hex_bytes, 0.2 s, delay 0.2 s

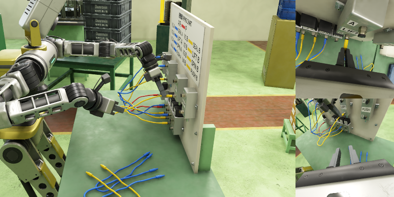R -94 475 1008, 53 51 68, 79 0 -61, 26. L 84 511 1251, 44 88 -18, 9 -25 -96, 4. Base. Camera 758, 1 39 92, 100 -3 0

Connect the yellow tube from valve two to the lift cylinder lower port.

800800800800800800C2778A82B7D08007C780BFED800800800
